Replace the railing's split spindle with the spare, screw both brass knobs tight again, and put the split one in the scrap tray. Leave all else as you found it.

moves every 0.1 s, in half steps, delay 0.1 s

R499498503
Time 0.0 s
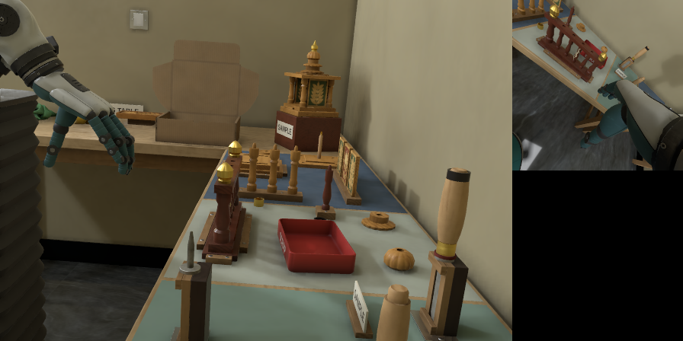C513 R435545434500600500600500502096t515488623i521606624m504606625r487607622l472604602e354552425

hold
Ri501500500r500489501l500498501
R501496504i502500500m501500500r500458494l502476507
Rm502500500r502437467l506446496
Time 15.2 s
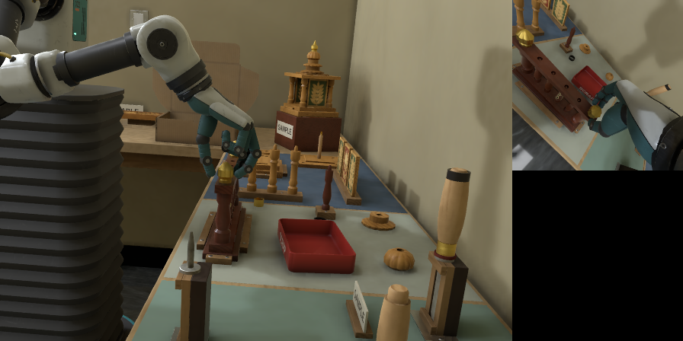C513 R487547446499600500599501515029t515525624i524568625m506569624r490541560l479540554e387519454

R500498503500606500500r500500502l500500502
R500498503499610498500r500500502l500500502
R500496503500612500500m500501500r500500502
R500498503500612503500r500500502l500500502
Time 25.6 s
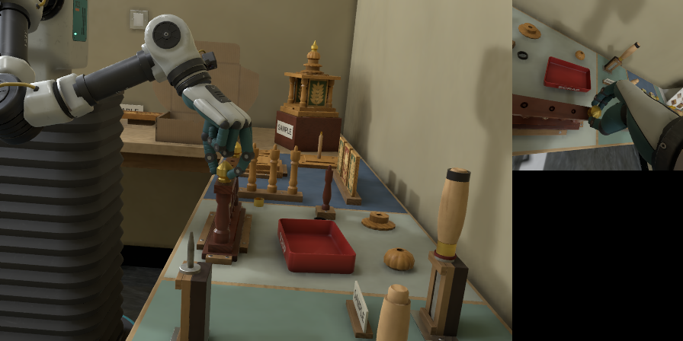C513 R487547446499600500591501459020t516529624i524564625m506564625r490541558l479541553e390528461

R500496503502404499500
R500496503502406499500
R500496503502404499500r500502499
R501498502502406499500
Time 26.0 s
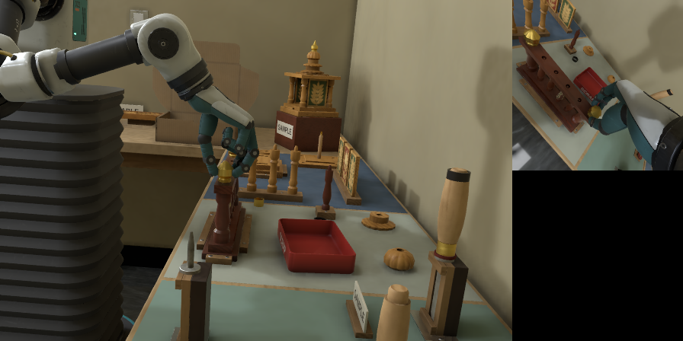C513 R487547446499600499593501537020t515529624i524565625m506564625r490542556l478542551e390518453

R501498502500404500500
R500496503500408500500t500514496i499493498m500494498
R498496504500428500500t500505499i499497499m500498499
R498496504500458500500t500499500i500501500m500501500
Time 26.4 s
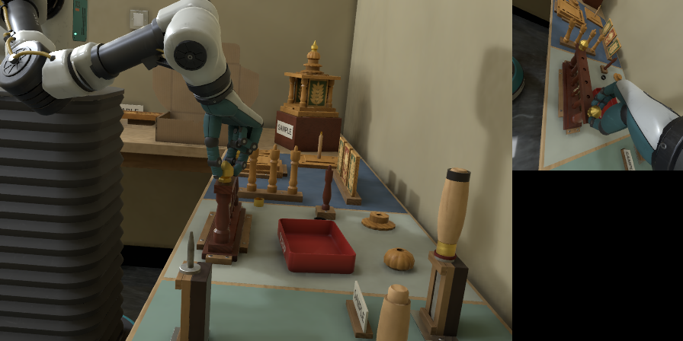C513 R487547445500600500552500586020t516529624i524565625m506564625r490543556l478542551e409515460

R497496503498482501500t500498500i500503500m500503500
Rt499496500i500505500m500505500
R497498503
R497498503
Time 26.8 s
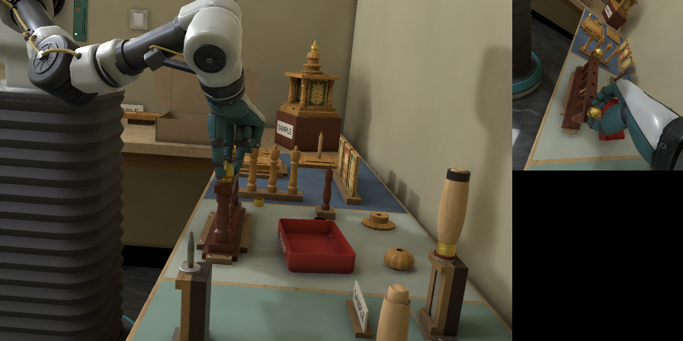C513 R487547446500600500534500594025t516526625i524567625m506566625r490543556l478542551e417512464

Rm500501500r500500503l500499504
R496496501500516500500r500499504l500499503
R497496500499546498500r500497507l501498506
R494496499499576498500r500499504l500499503
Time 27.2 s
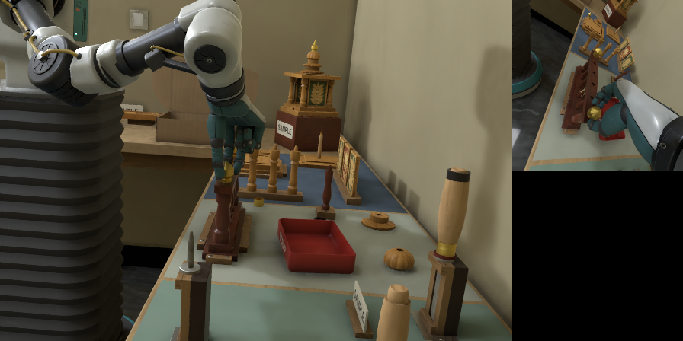C513 R487547446500600500537500593031t515524625i524570625m506569625r490543558l478541554e416513463

R494496502500592500500r500501503l500500503
R497496505502598499500r500500502l500500502
R499496506502596499500r500500502
R501496504500594497500
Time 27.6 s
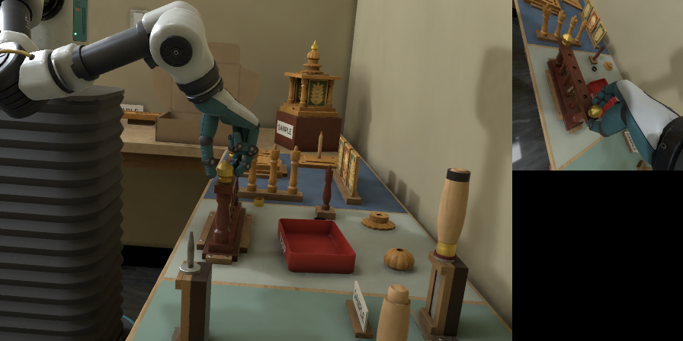C513 R486547445499600499582501557031t515523625i524570625m506570625r490542563l478540558e395517455

R501496504500594500500r500499501l501500501
R501496504500594500500r500499501
R500498503500600500500r500499501
R500498503500606500500
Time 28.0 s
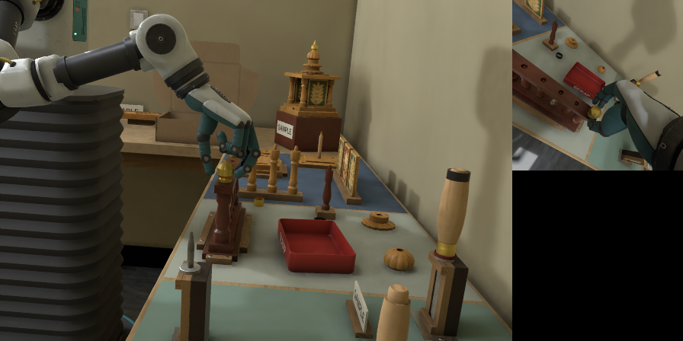C513 R487547446500600500600500495031t515523625i524570625m506570625r490541565l479539559e387522456

R500498503500610500500
R500498503500612500500
R500498503500612503500
R498498504500612503500
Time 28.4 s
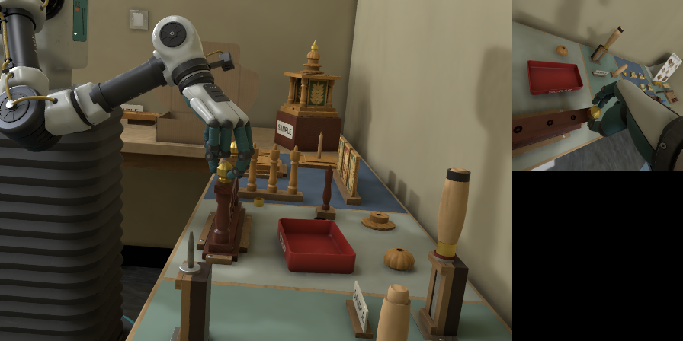C513 R487547446501600500570499428031t515523625i524570625m506570625r490540566l479539559e399536474

R498498504500606503500t500506500i500495500m500495500
R498498504500596503500
R498496504500574503500t500506500i500495500m500495500
R498496504500548503500t501504499i500499500m500500499
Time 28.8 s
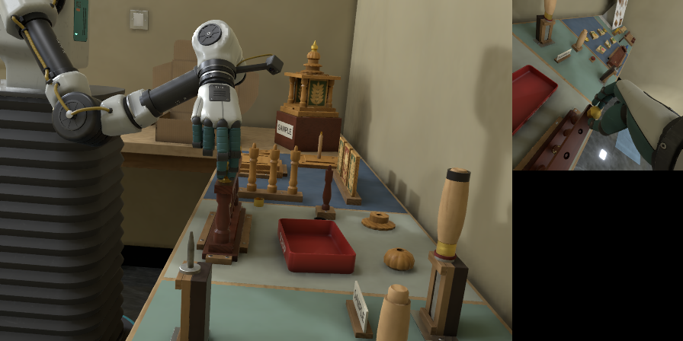C513 R487547446501600500505500400025t515526625i524566625m506566625r490540566l479539559e417536491

Rt501509497i499498499m500498498r500500499l500500499
R498496504500496500500t502515495i499495498m500495497r500500497l500500497
R498496501500468500500t503517495i499493498m500493498
R498496501500436500500i499492498r500500497l501500497
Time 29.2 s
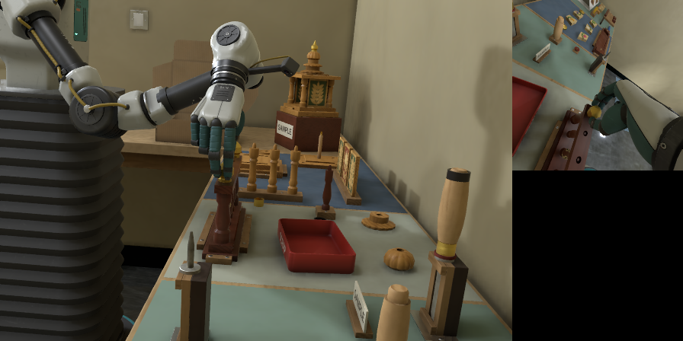C513 R487547446500600500485500401021t514529624i524565625m506565624r490540564l479539558e422534494

R498496501500408500500r500500497
R498496501500388500500t501516495l501501498
R498496501500382500500r500500497l500500498
R498496501500382500500
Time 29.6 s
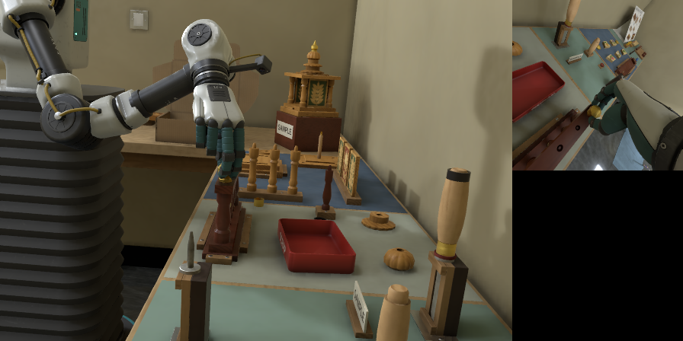C513 R487547446500600500541500409020t516529624i524565625m506564624r490540561l479540555e408538485

R500496503500384500500t500516495r500501497l500500498
R498496504501384502500
R498496504503386500500
R498496504503394500500r499501499l500501499
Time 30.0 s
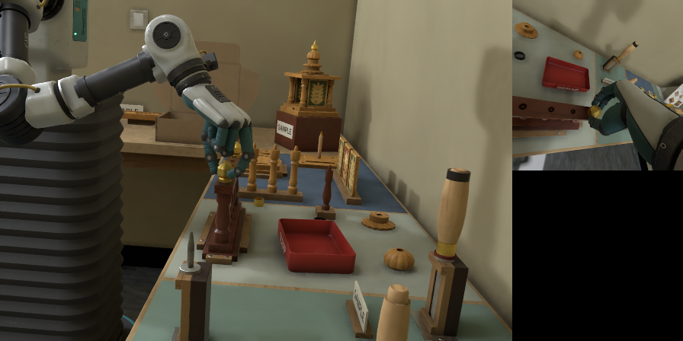C513 R487547446500600499590500457020t516529624i524565625m506564624r490541558l479540553e390529462

R500496503502404499500
R500496503502406499500
R500496503503406500500r500501499l500501499
R500496503503404500500
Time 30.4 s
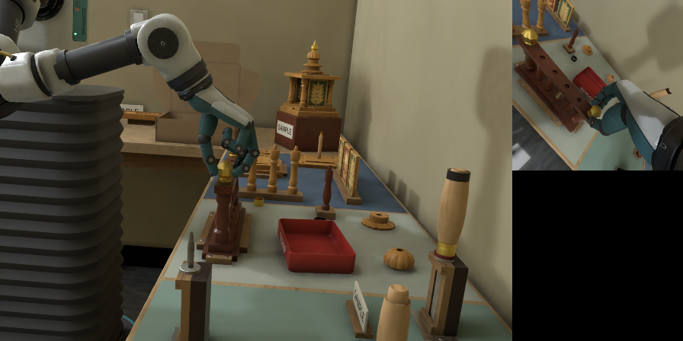C513 R487547445500600499594501535020t515530624i524565625m506564625r490542557l478541552e390518453

R500496503500404500500
R498496504499406498500t500513497i499493498r500501500
R498496504500428500500t500505499i500497499m500498499
R498496504500456500500t500499500i500501500m500501500r500499500
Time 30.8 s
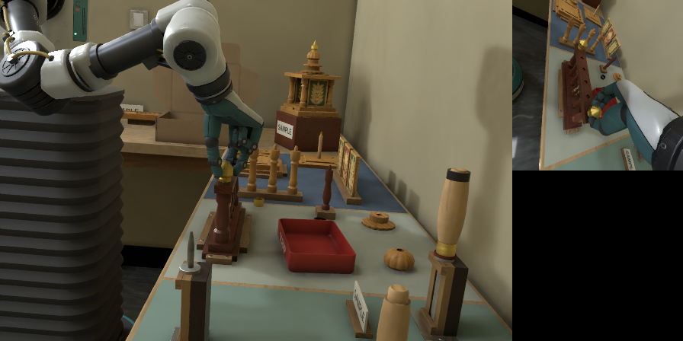C513 R487547445500600500553500585020t515529624i524565625m506564625r490543556l478542551e409515460

R497496503498486501500t500498499i500503500m500503500r500499500
R495496504498508501500t500498499i500504500m500504500
R496496501498536501500t500499500
R497496500497564500500
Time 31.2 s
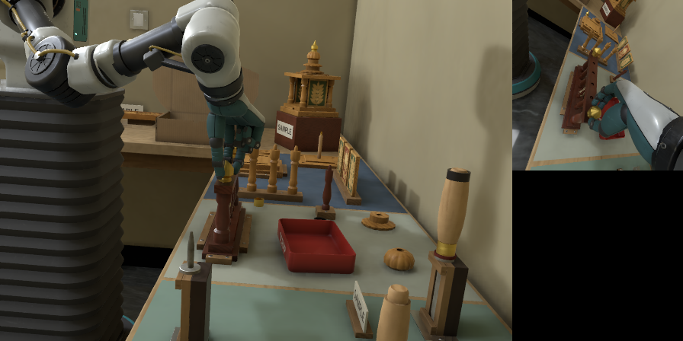C513 R487547446500600500538500593027t515526624i524568625m506567624r490542556l478542551e415513463

R497496500499584498500
R497496503502594499500t500499500m500501500r500499504l500499503
R497496505502596499500m500502501
R498496504500594500500r500499507l501498506
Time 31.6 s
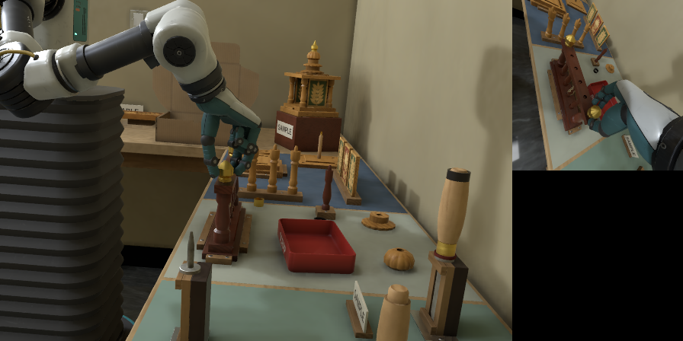C513 R487547445499600500579501561029t515525624i524569625m506568624r490542557l478541552e397517455

R501496504499592498500l500499503
R501498504499596498500i500501500r500500504l500500503
R500498503502600499500r500500502l500500502
R498498501502606499500r500500502
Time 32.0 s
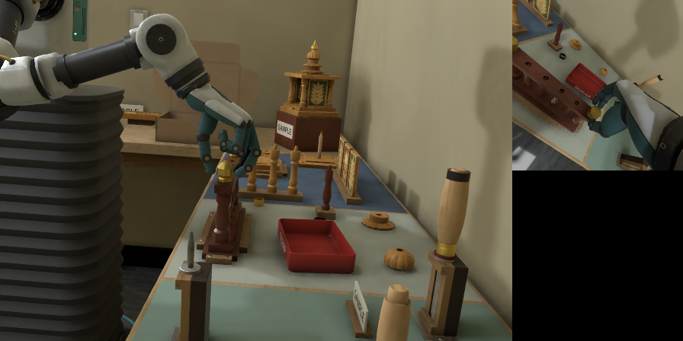C513 R487547446500600499600500500030t515524624i524569625m506570625r490540564l478540557e387521455

R500496500500610500500
R500498503498612501500l501500501
R500498503500612503500
R499498506500612503500
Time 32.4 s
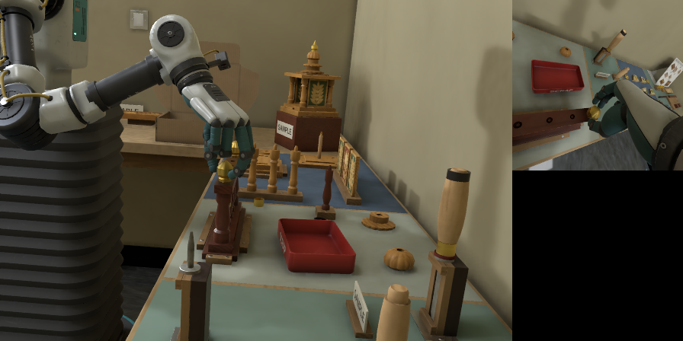C513 R487547445501600500574499432031t515524624i524570625m506570625r490540566l478540558e397536473

R498498504500610503500t500504500i500496500m500495500l500499501
R498498504500602503500
R498498504500590503500i500496500m500495500
R498496504500558503500t501498500i500496500m500497500
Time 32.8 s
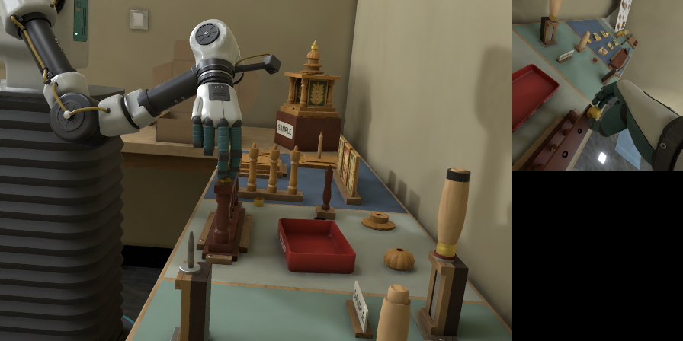C513 R487547446501600500508500400026t514526624i524567625m506566625r490540566l479539560e416536491

R498496504501524502500t501502500i499500500m500499500
R498498504501506502500t501509498i499498499m500496498r500500498l500501498
Rt501510498i499498499m500496498r500500497l501500497
Rt501507499i500498500r500500497l501501497
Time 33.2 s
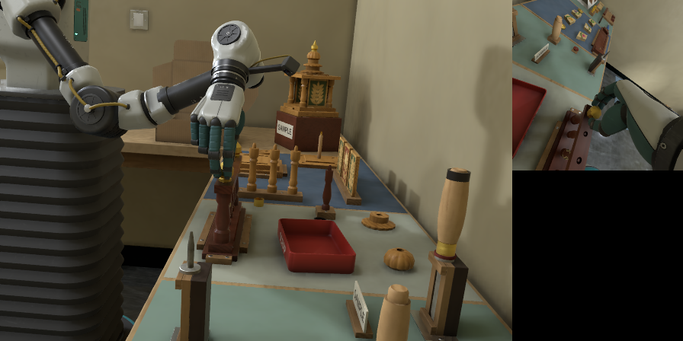C513 R487547446500600500482500402023t515527624i523565625m506564625r490540565l478539559e422533494

R498496501500484500500t501508498i500497499m500495498r500500497l501501497
R498496501500454500500t501510498i500496499r500500497
R498496501500422500500m500494498r500500497l500500498
R498496501500400500500t501511497i499495499m500493498r500500497l500500498
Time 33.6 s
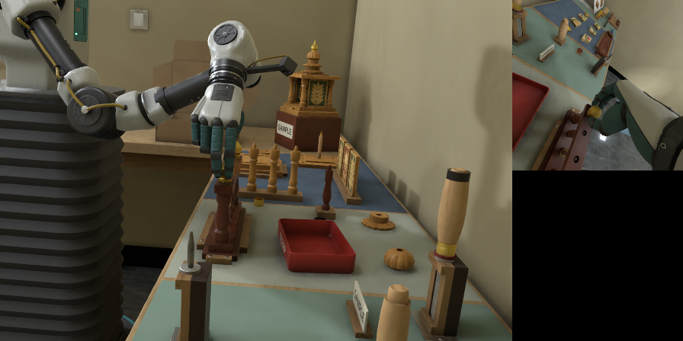C513 R487547446500600500495500400021t515528624i524565625m506564625r490540561l479540555e420535493

R498496501500392500500t501512497i499494499l500500498
R498496501500388500500t501514496r500501497l500501498
R500496503502388499500t500516495i499493498m500493497l500501498
R500496503502388499500
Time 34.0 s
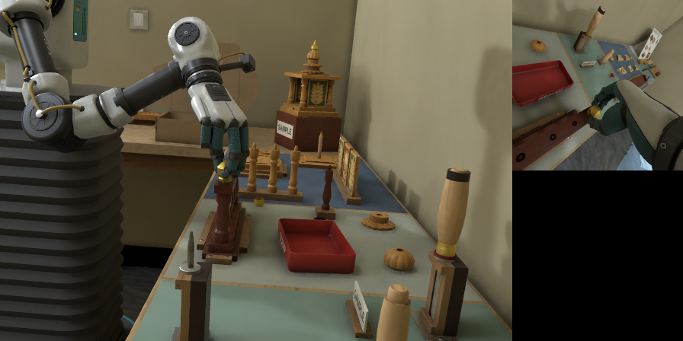C513 R487547446499600500562500422021t516528624i524564625m506563625r490541558l479540553e403537478

R498496504502388499500m500492497r499501499l500501499
R498496504502394499500
R498496504502400499500
R500496503503404500500
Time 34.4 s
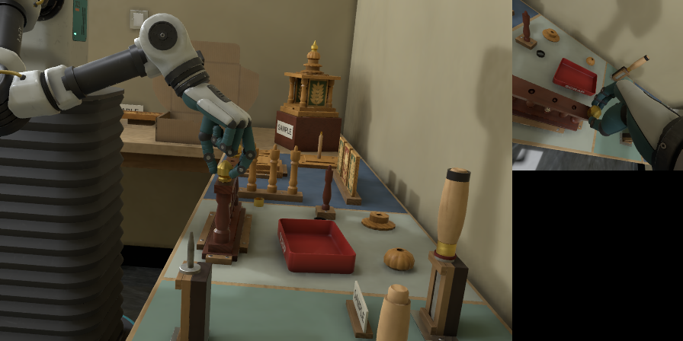C513 R487547446499600499598500479020t515529624i524564625m507564625r490542557l478542551e387524457

R500496503503404500500
R500496500502406499500
R498496501502404499500
R498496501500404500500
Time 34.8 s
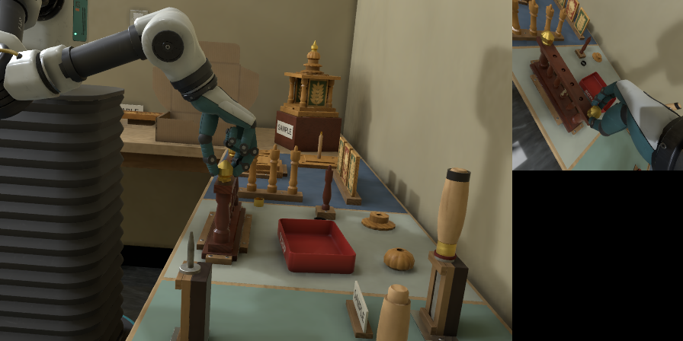C513 R487547446499600500586501551020t515529624i524564625m507564625r490542556l478542551e394517454

R500496503500408500500
R500494503500430500500
R498492504500464500500
R497488503
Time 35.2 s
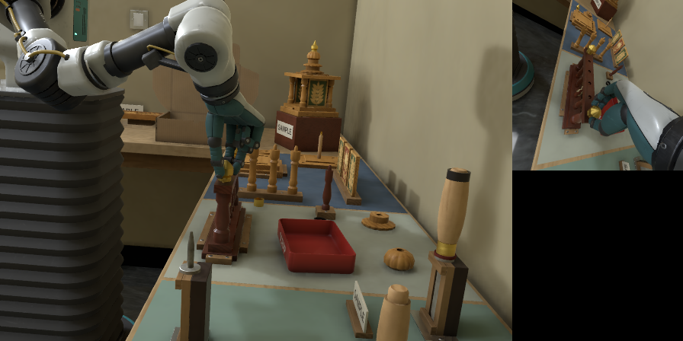C513 R487547446500600501541499591020t515529624i524564625m507564625r490542556l478542551e414513462

R496486501
R497486503497500500500
R497490503
R498492504
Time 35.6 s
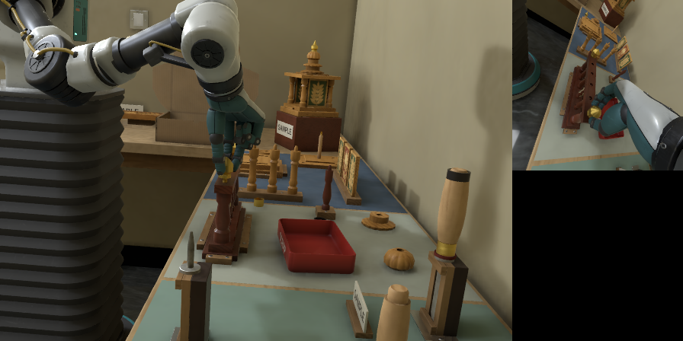C513 R487545446500600500537500593020t515529624i524564625m507564625r490542556l478542551e415512463

hold
hold
hold
hold
R498476504
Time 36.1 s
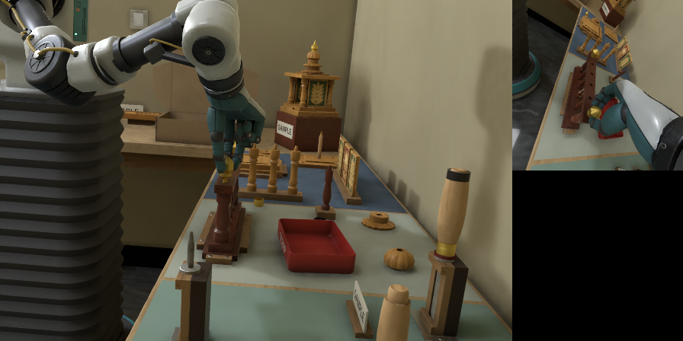C513 R487545446500600500537500593020t515529624i524564625m507564625r490542556l478542551e416512463

R502460509500504500500
R522474537500514500500
R543508566500526500500t502515496m499492497r500501499
R556534586500534500500
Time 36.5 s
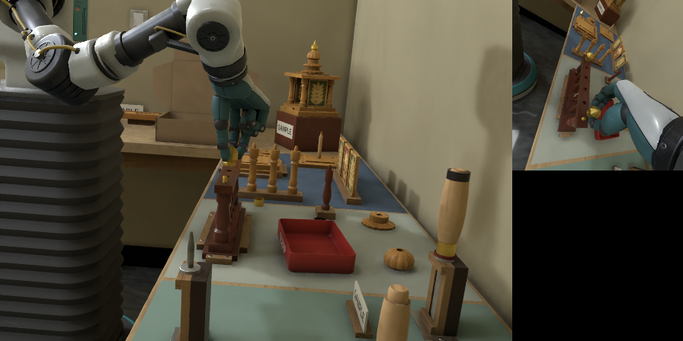C513 R489540448500600500540500591020t515529624i524564625m507563625r490542556l478542551e416512463

R559538589499538498500
R558542592500538497500
R559542589502538499500
R556548586500536500500
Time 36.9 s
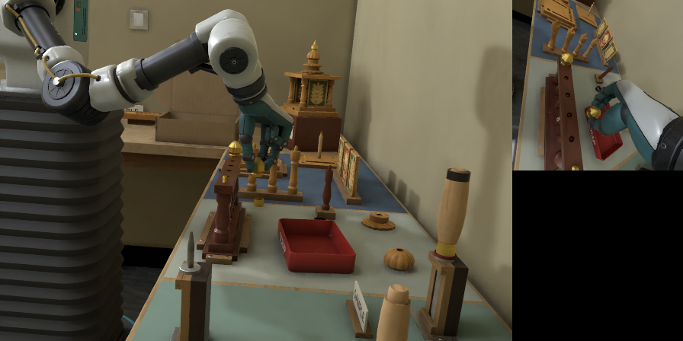C513 R502550468500600500564500577020t515529624i524564625m506563625r490543556l478542551e418522473

R553556578499532498500
R538574560499524498500
R522592537499516498500
R507592515
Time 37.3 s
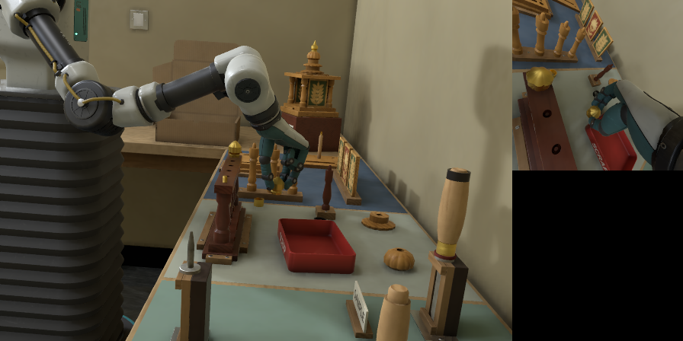C513 R512563481500600500578500562020t515529624i524564625m506563625r490543556l478542551e422531488

R501576504
R498552501
R498530501
R498514501500500500500
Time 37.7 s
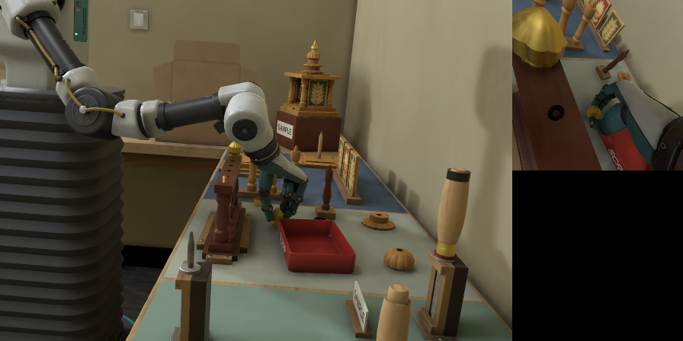C513 R513577482500600500579500561020t515529624i524564625m506563625r490543556l478542551e421534493

R498506501t501512497i499494498m500495498
Rt500504499i500498499m500498499
Rt500499500i500501500m500501500
Rt500497500i500503500m500503500
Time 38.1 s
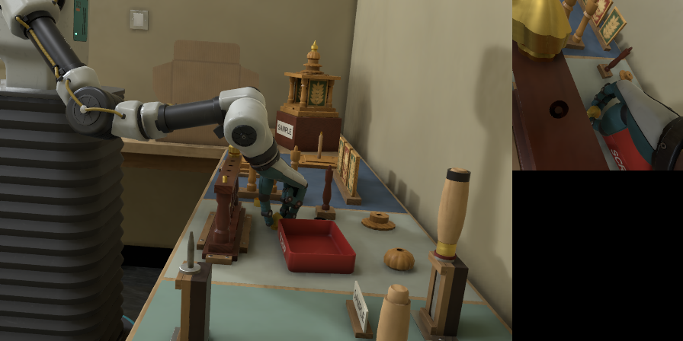C513 R513580482500600500579500561021t515528624i524565625m506563625r490543556l478542551e421534493

Rt500496500i500504500m500504500
hold
Rt500499500m500504500r500499502l500499501
Rr500497503l500500503
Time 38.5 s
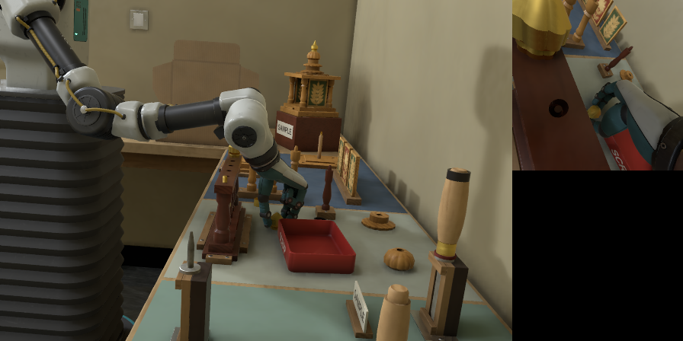C513 R513580482500600500579500561029t515524624i524569625m506567625r490543556l478542551e421534493

Rr500498506l500499503
Rr500499504l501498506
hold
Ri500501500r500500502l500500503
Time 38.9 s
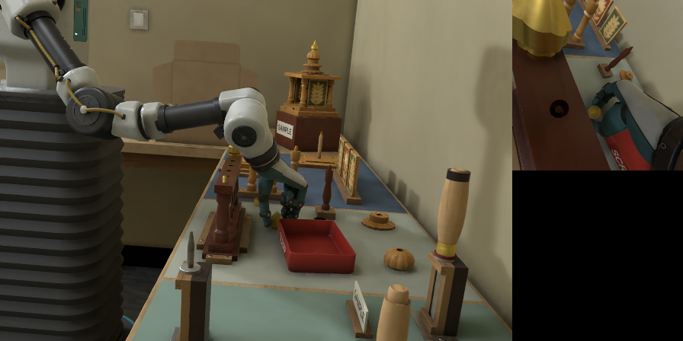C513 R513580482500600500579500561030t515524624i524569625m506570625r490540561l478540556e421534493

Rr500500502l500500502
Rr500500502
R497486503t500496500i500503500m500503500r500500502
R497468503r500500502
R497446503r500500502
